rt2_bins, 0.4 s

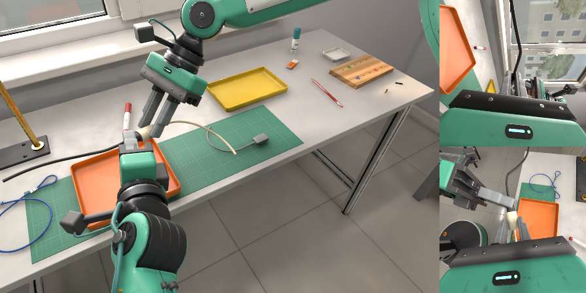R 588 -410 225, 41 52 -75, 83 -55 6, 23. L 613 -367 226, 47 -88 -5, -16 -14 98, 9. Camera 403 -27 588, 10 -69 -72, -99 -14 -1

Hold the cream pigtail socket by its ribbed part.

0 128 128 128 128 128 128 255 130 130 128 128 128 128 254
